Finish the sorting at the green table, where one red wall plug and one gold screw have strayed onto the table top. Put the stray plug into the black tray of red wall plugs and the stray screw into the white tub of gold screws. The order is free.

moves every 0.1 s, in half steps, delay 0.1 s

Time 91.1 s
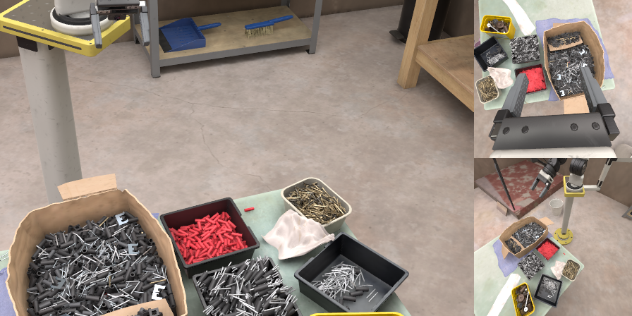C539 R458633488518562424404495473068

hold
R503510503504498501500
R511528507507494504500
R521550514515488508500
R528568520520484511500
R533578523524480512500
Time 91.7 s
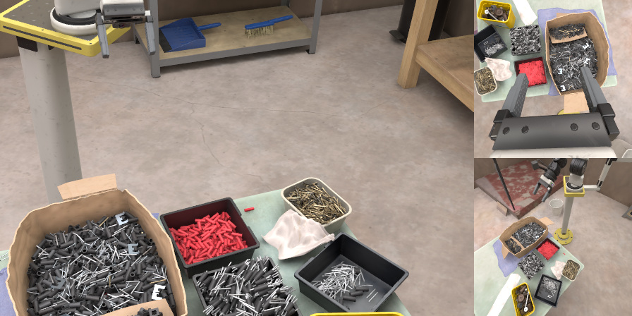C539 R461640490520568429406494467068

R537586526526476513460
R538590528526474513460
R538592528524474512460
R538592528524474510477
R540594529525472508500
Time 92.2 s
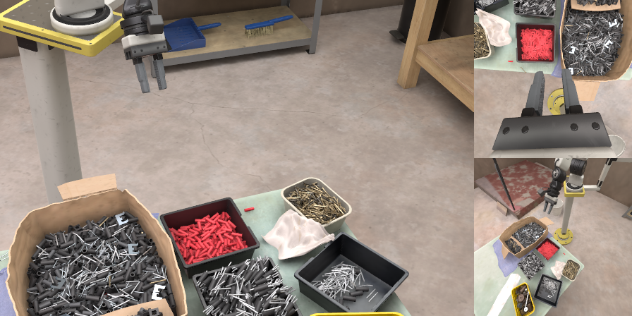C539 R471663497524584451416493446018

R542596531523472506500
R542598531523472506500
R542598531522472504500
R542598531518472503500
R540598529515474500500
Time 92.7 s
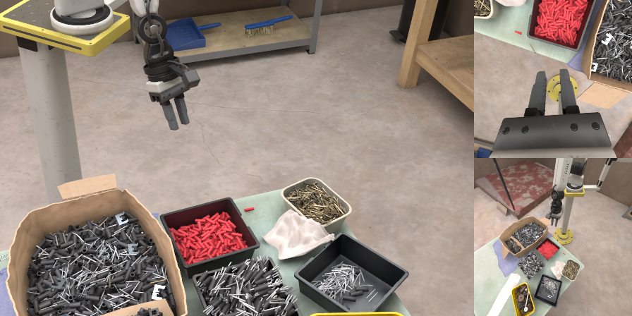C539 R481688504529593476432502427017

R540598529513474499500
R541596527508474500500
R541596527504476499500
R539594525502478499500
R536590522500480498500
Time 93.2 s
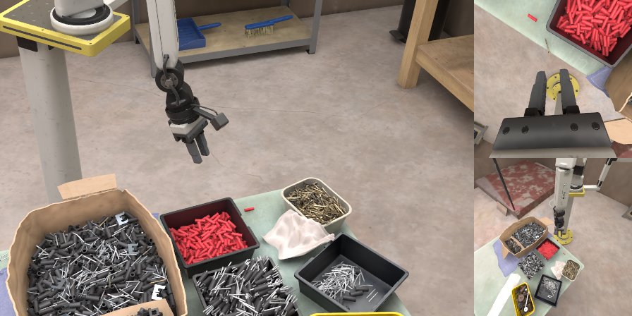C539 R492713511533594491450509414017

R529576516498484500500
R522558512498488500500
R513534505498492500500
R505514503
hold
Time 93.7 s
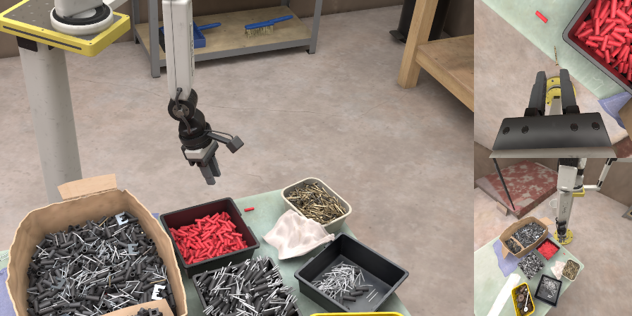C539 R498729515534594493460508409017

hold
hold
R503518497500500498500
R507538496500498498500
R512560495500498498500
R514568495500496498500
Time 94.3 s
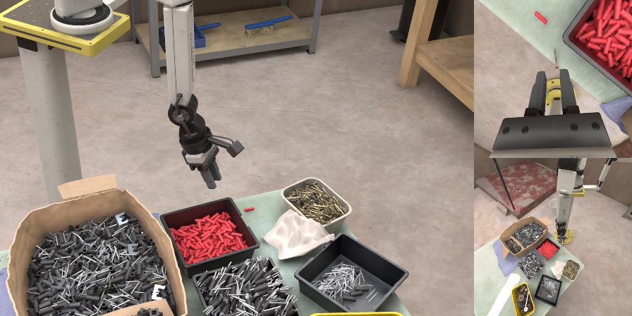C539 R499732514535593494461509408017

R514560495
R511544497
R507528498
R502516499
R502508500
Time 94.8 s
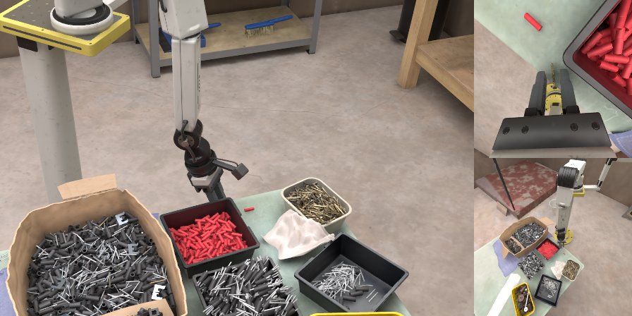C539 R502746513536593495463509408017

R500504500
R500504500
hold
hold
R500504500500500500483
hold
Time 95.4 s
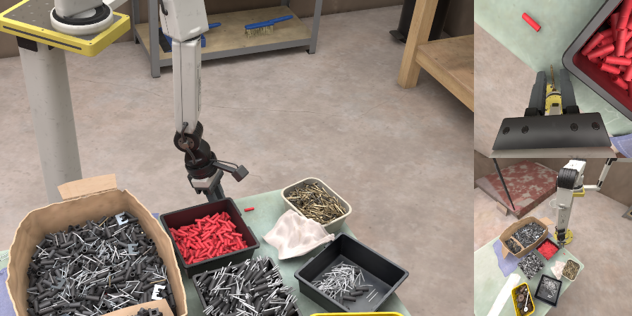C539 R502747513536593494462509408017

hold
hold
R501500502
R501482502
R502460500500502500500
R511440499497508497500
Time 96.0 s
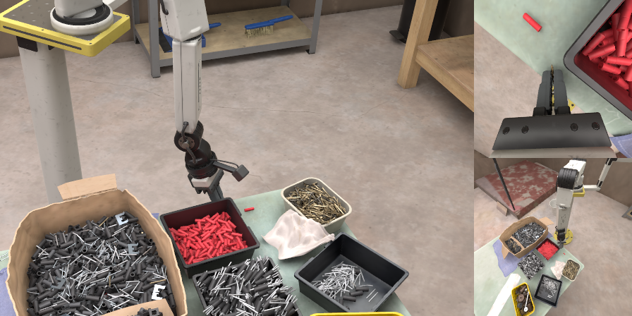C539 R502746513536593494462509408003

R521430497493516494500
R525434498493518494500
R521446497493516496500
R513470499494510499500
hold
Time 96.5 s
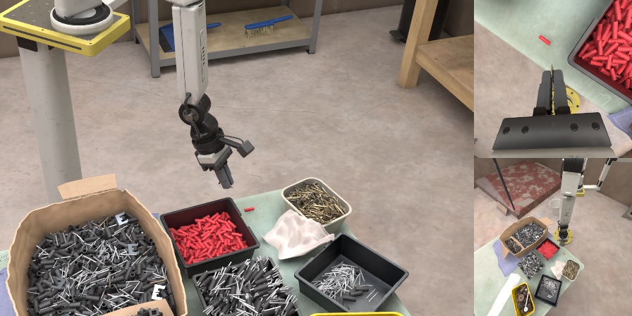C539 R506730513538591485452506412003

hold
R500500500
hold
R506500500504500499500
R521502499509502498500
R531502502513504497500
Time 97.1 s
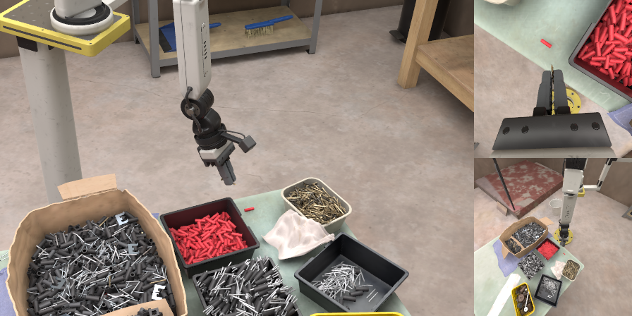C539 R507728513538591484451506413003

R536500503516504500500
R536500503516504502500
R533500500511504505500
R531500502508504508500
R529498499504506509500
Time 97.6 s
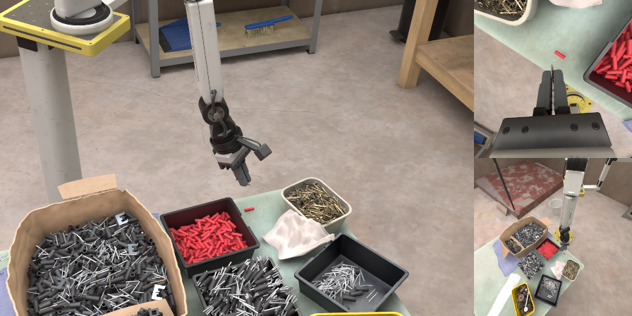C539 R516729513537593494448516416003

R531498500498506508500
R533498498494508507500
R549498496486512507500
R562496493478516505500
R557498496479514501500
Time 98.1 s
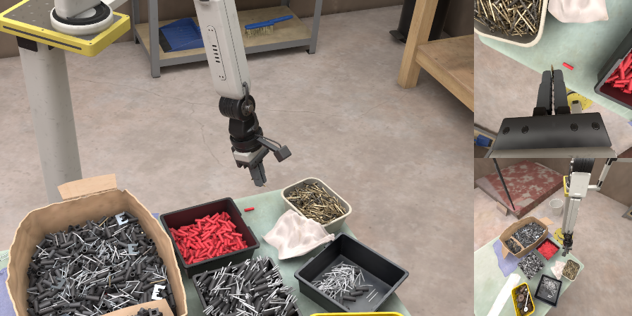C539 R525728512530595489441509420003

R540500496484512498500
R530500495487508495500
R528500497489506493500
R528500497491508494500
R532504496490508491500
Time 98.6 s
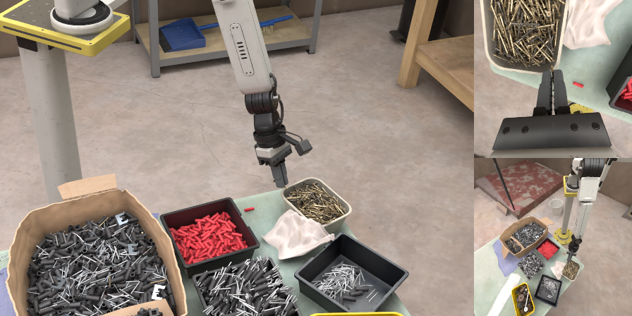C539 R536728511529592473434499425003

R538510495489508487500
R536518495491506485500
R526522496495504488500
R515522498
R507516498499502498512
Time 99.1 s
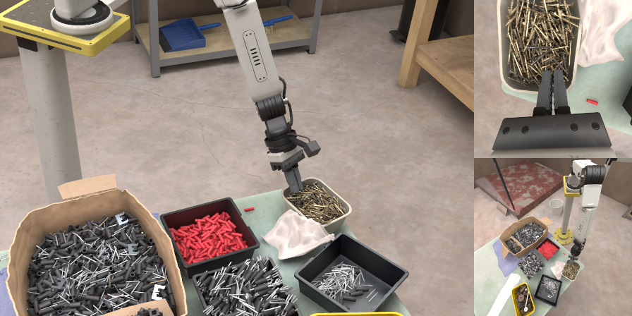C539 R544732510536586464430500429003

R502510499
R500506498
hold
hold
hold
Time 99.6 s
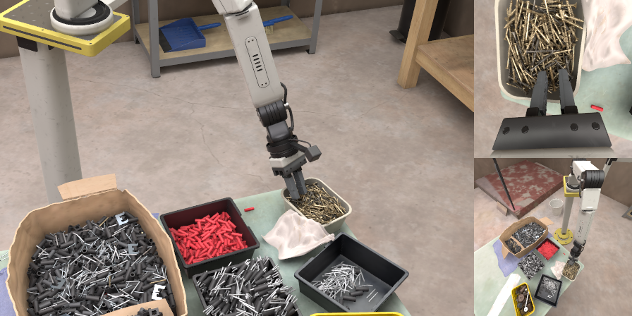C539 R545734509536586463429500430014

hold
R491488504
R479476509502502500500
R457468514502512500500
R436470517502522500521
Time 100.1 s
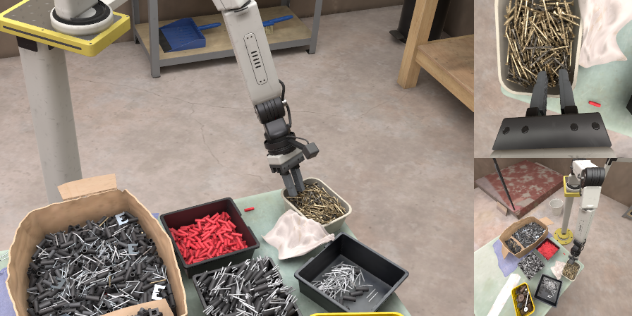C539 R543732510536586464429500430015

R425478518502528500500
R423490517502532500500
R424500516501532502500
R426506514501528502500
R440514509502520500500
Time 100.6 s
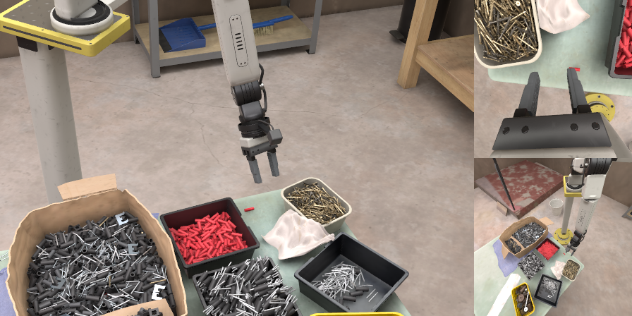C539 R525727515526587458414501449036

R459516506500514500500
R479510501
R492504500
hold
hold
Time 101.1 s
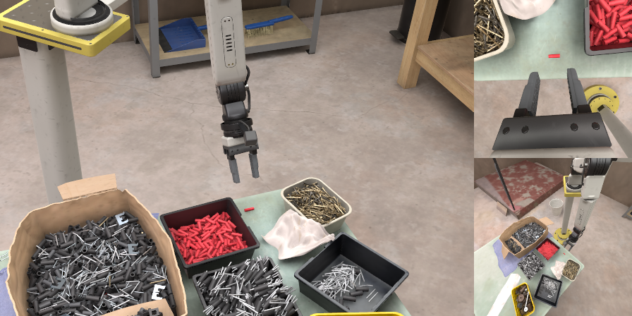C539 R516730516521587455409501459036

hold
R503516495
R507536487500502500500
R510554478
R513562474500502500500
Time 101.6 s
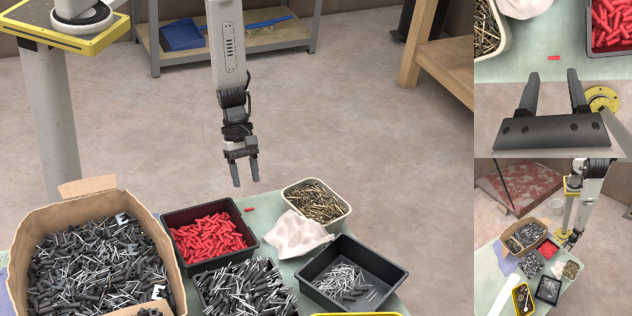C539 R516733515521587455409501459036

R510556478
R508544484
R505526489
R503514495
R502508499
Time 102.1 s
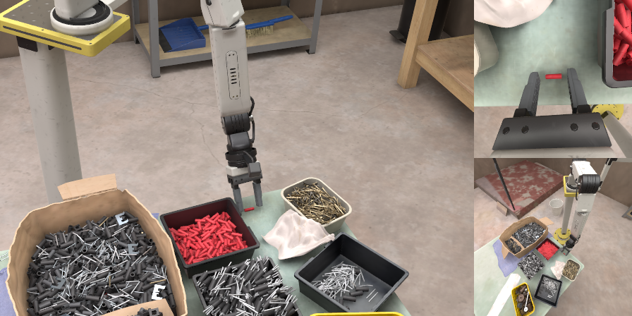C539 R518746510520587455408501460036

R500506500
hold
R500502500500500498464
hold
hold
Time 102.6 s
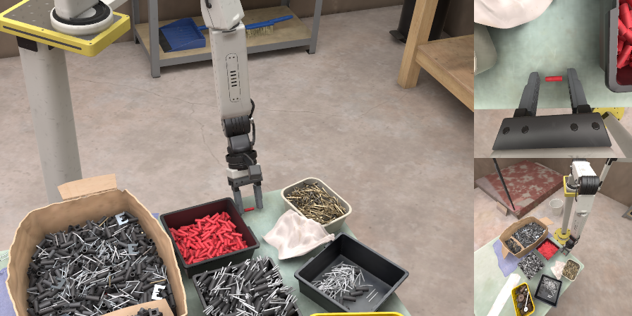C539 R519746510521587455408501460036

hold
R500500500
R498484501
R496462499
R490440491
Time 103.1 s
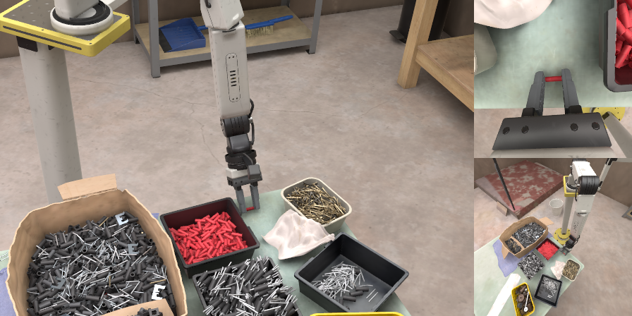C539 R518745510521587455408501460022

R483430485500500502500
R482434483
R484446483
R490468489
hold
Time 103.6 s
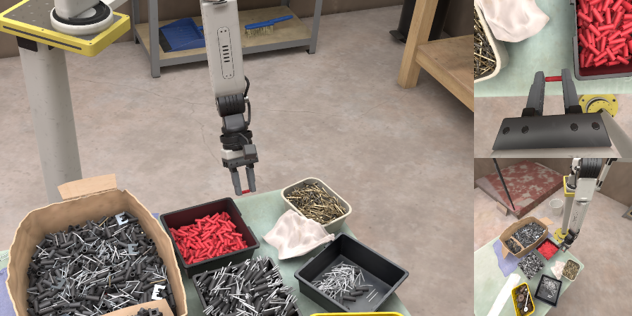C539 R515730507521587455408501460022

hold
hold
R485498478
R467494452
R450496429
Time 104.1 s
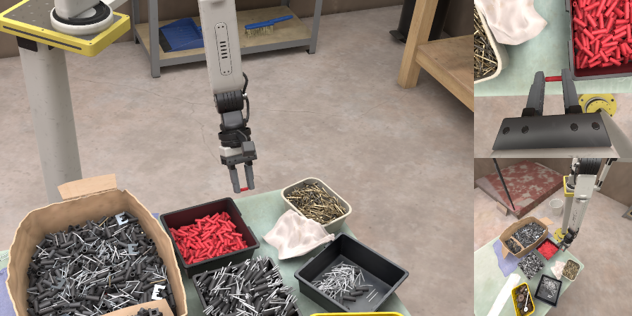C539 R513728505520587455408501460022

R441502417
R441520415
R450538423
R468548448500498502500
R485544471
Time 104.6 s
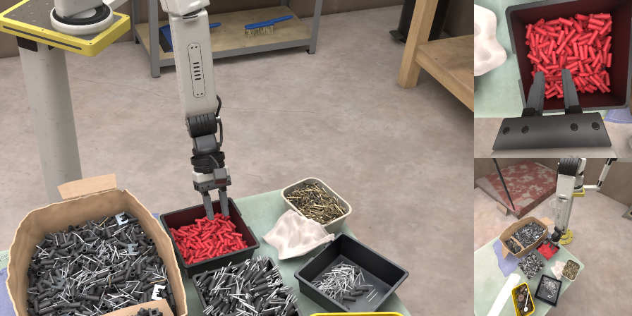C539 R500732485520587455408501460022

R497532487
R500518494498500500511
R500508498
R500504500
R502502500
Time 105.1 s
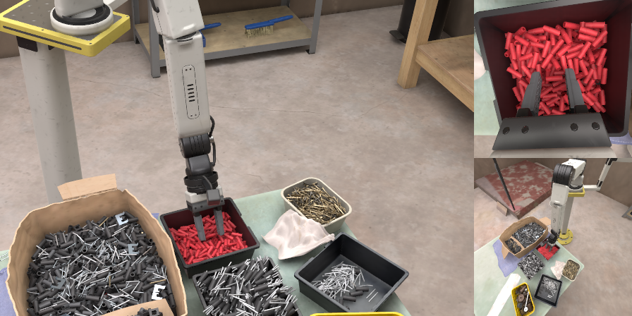C539 R498739481520587455409500459033

hold
hold
hold
hold
hold
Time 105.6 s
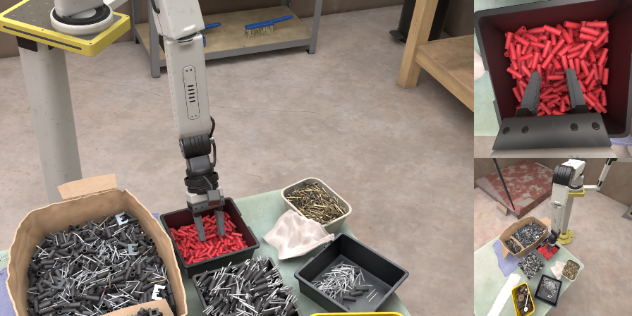C539 R498739481520587454409500459033

R497480503
R496458509
R492432515
R490416522502500500535
R489406526
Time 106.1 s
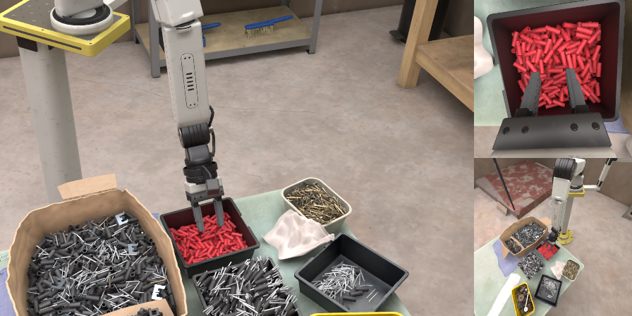C539 R497731483520587454409500459033

R489408526
R490424522
R492444516
R496470509
R500488502
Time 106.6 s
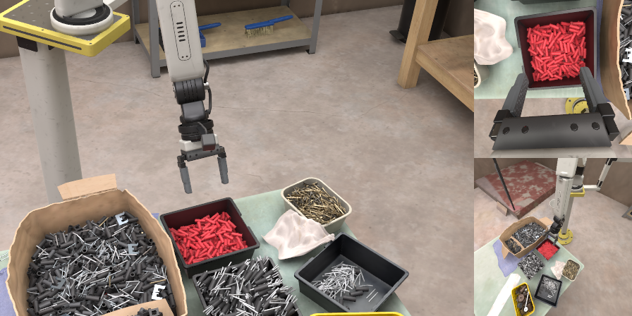C539 R494710489520587455409500459068

hold
hold
hold
hold
hold
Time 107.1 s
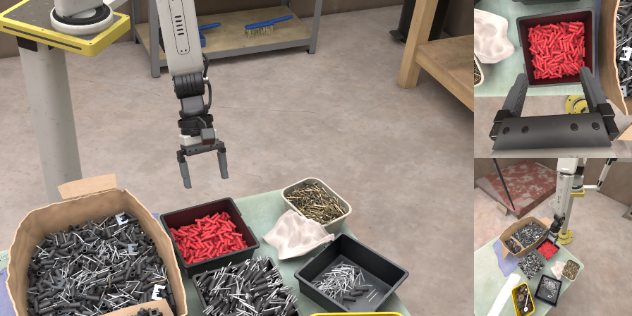C539 R494709489520587455409500459068

hold
hold
hold
hold
hold
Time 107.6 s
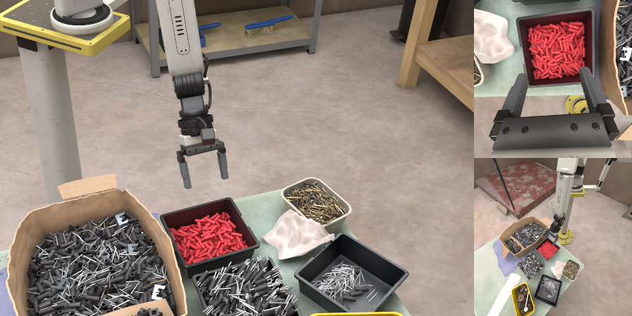C539 R494709489520587455409500459068

hold
hold
hold
hold
hold
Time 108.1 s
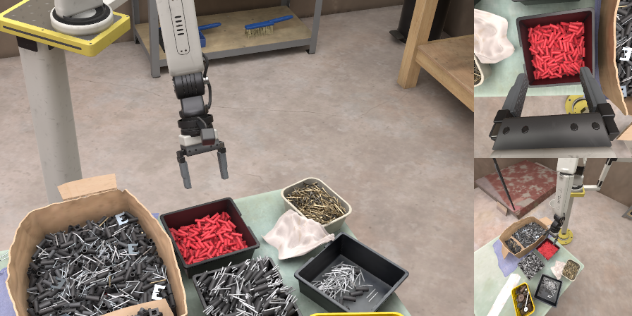C539 R494709489520587455409500459068

hold
hold
hold
hold
hold
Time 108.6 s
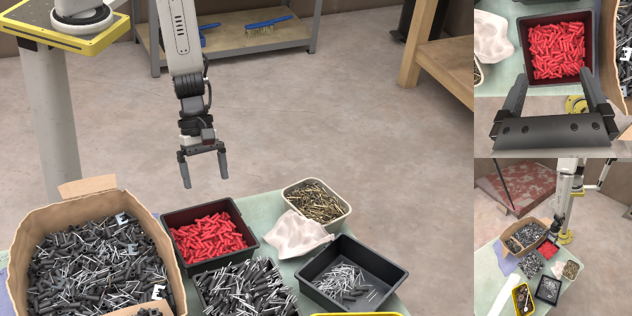C539 R494709489520587455409500459068

done
